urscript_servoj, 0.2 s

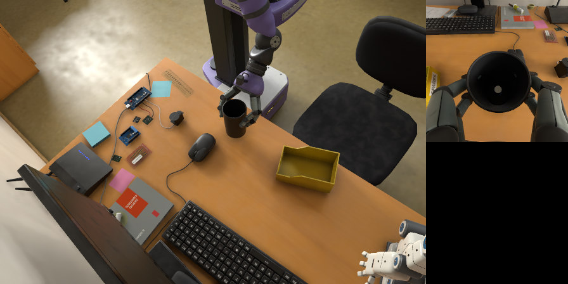R joints 82 46 34 126 -134 53 -125, 306 -503 92, 8 -76 -64, -99 -10 0, 56, tips 19 -34 146, 18 38 146, -18 41 147, -18 -37 146. Torso joints 506. Camera 681 -878 923, -40 28 -87, 75 65 -13
servoj([1.4393, 0.8028, 0.5921, 2.1917, -2.3407, 0.9251, -2.1752])
rq_move(142)
set_thumb([0.019, -0.034, 0.146])
set_index([0.018, 0.038, 0.146])
set_middle([-0.018, 0.041, 0.147])
set_ring([-0.018, -0.037, 0.146])
set_torso([0.506])

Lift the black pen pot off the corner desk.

servoj([1.4605, 0.7114, 0.6209, 2.2002, -2.2622, 0.8664, -2.2355])
rq_move(172)
set_thumb([0.018, -0.010, 0.139])
set_index([0.018, 0.000, 0.135])
set_middle([-0.018, 0.003, 0.136])
set_ring([-0.018, 0.000, 0.135])
